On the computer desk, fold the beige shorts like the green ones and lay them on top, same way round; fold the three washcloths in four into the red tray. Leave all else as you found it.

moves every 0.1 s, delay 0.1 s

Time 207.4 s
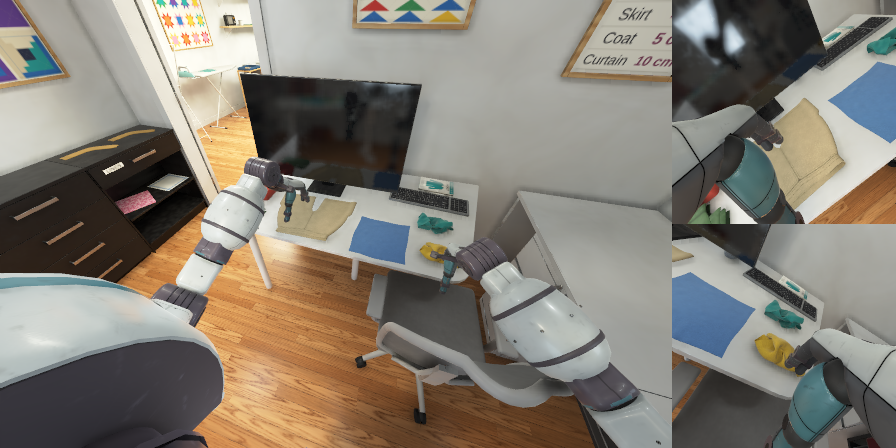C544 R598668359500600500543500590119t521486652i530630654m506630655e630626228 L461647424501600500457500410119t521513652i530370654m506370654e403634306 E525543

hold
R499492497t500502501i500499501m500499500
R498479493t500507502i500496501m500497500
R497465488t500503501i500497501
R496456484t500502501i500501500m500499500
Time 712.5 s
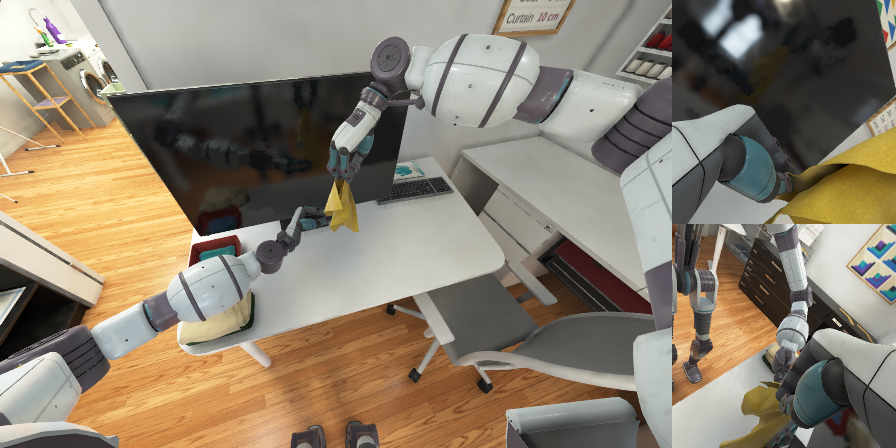C549 R511592367498600504419501442000t516557650i526566653m506570654e622540321 L495645382594517530528509405000t521452654i529436655m509438655e372621263 E495548

R502505494504502502500 L495494501505506509500
R503505495503502502500 L496494501505506509500
R502505494503501502500 L495494501505506510500
R502505494504501502500 L495493501505507510500
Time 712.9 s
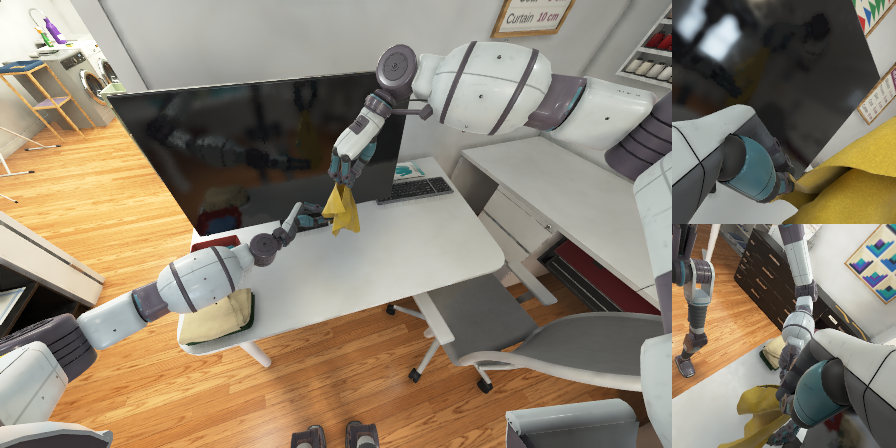C549 R512594365496599509417502444000t516557650i526566653m506570654e626541318 L493643382593527523519519404000t521451654i529436655m508438655e368614266 E495548

R501506494504501502500 L495493500504507510500
R502507494504502502500 L496494500504506509500
R502506494504502502500 L495492501505506509500
R502506493504502503500 L496494499505506509500
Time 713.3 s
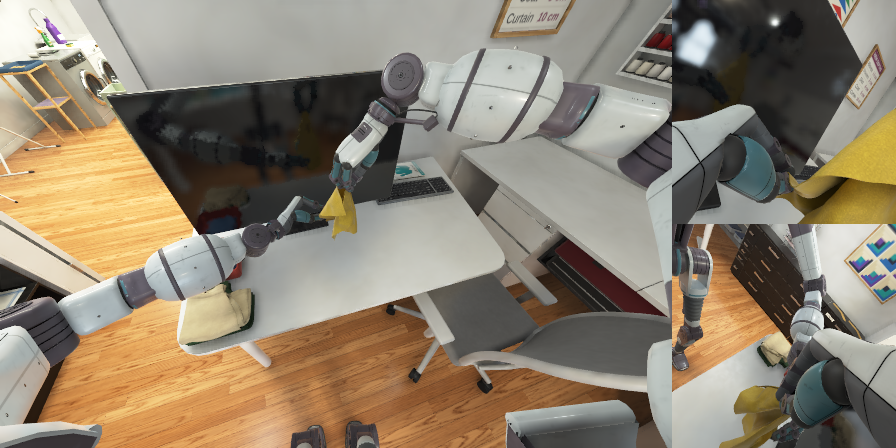C549 R512596363494599515416503446000t516557650i526566653m506570654e631543315 L491641382591538517507527404000t521451654i529436655m508438655e364606270 E495548

R501506493503501502500 L495493500505506510500
R501506494503501502500e509499493 L495492500505506510500
R501507494504501502500 L495493500504506510500
R501507494504502502500 L495494500504506509500
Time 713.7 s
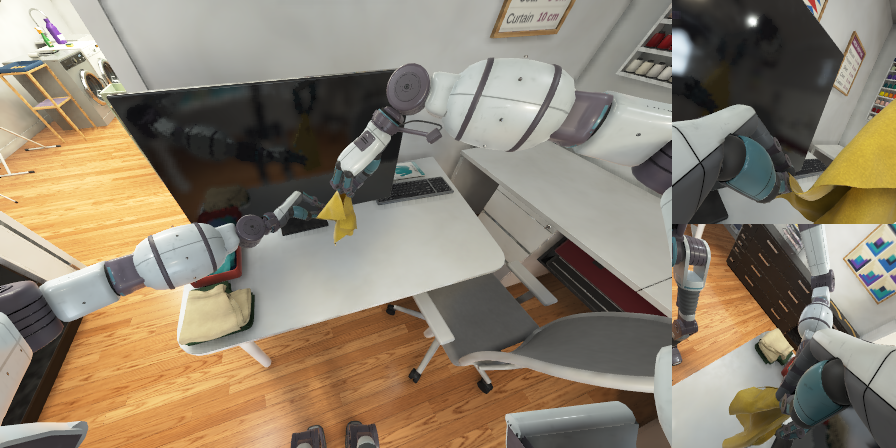C549 R512599360491597521415503448000t516557650i526566653m506570654e634543312 L489639381586549513495534406000t521451654i529436655m508438655e360596274 E495548

R501507493504502502500 L495492501505506509500
R502507493504502502500 L496493499505506510500
R501508492504501502500 L496492499505506510500
R500507493504501502500 L495491500504506510500
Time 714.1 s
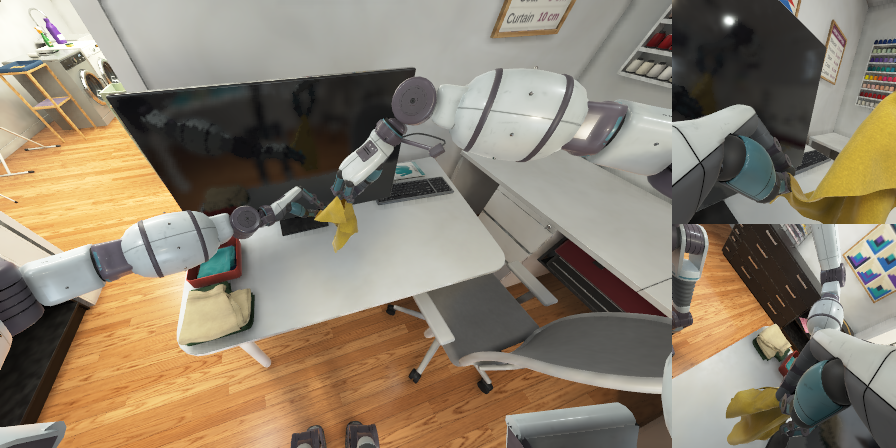C549 R513601357490596526413504451000t517557650i526566653m506570654e638544308 L487636381580559511483539410000t521451654i529436655m508438655e358586278 E495548

R499509493504502502500 L495493499504506509500
R498508493504502503500 L494491499505506509500t505463483
R498508492504502503500 L494493497504507510500
R498508491504501502500 L495491498504506510500
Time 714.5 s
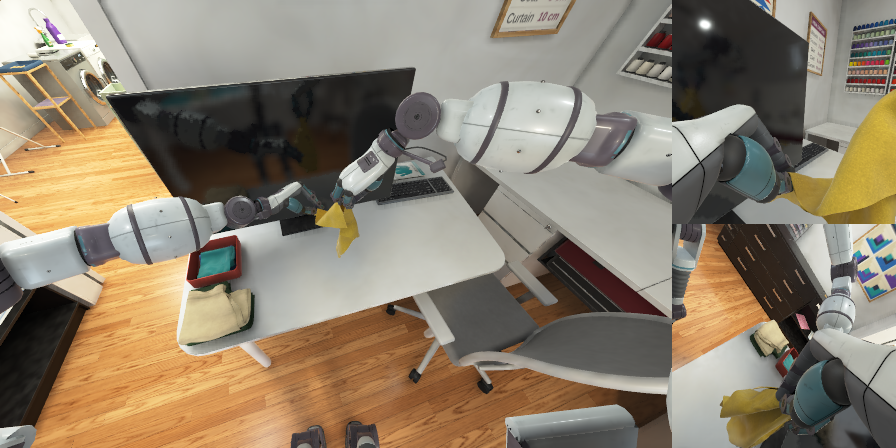C549 R512605355487594532412504453000t517557650i526566653m506570654e641546305 L485633380572569508470541414000t521451654i529436655m508438655e356576281 E495548

R497508491504501502500 L496491498505506510500
R497509492503501502500 L496493498504506509500
R498506495502501501500 L496496499503504506500
hold
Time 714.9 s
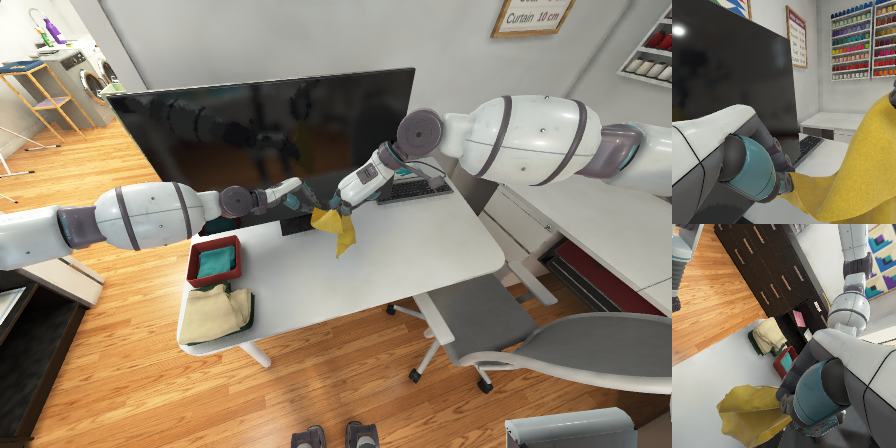C549 R511608352486592536411504455000t517557650i526566653m506570654e642548303 L482631380564576508459542419000t521451654i529437655m509438655e355567284 E495548

hold
hold
L501499500
hold
